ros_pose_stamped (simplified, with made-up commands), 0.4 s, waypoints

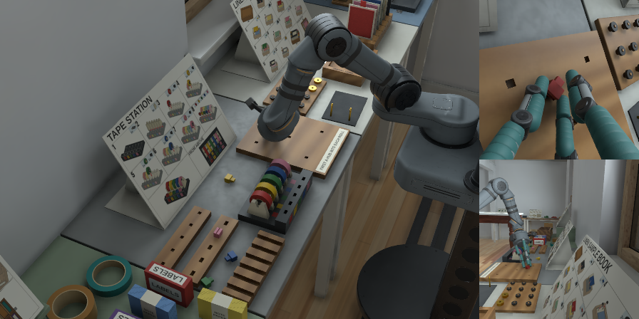R 548 72 45, 35 -61 -71, 36 -61 70, 26. Base. Camera -22 1412 1232, 33 -66 -67, -90 -44 -1
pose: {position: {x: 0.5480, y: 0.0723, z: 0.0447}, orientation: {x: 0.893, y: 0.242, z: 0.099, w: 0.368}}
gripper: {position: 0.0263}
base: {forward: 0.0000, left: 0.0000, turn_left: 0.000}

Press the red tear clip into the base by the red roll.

pose: {position: {x: 0.5475, y: 0.0724, z: 0.0626}, orientation: {x: 0.894, y: 0.243, z: 0.100, w: 0.363}}
gripper: {position: 0.0002}
base: {forward: 0.0000, left: 0.0010, turn_left: 0.000}
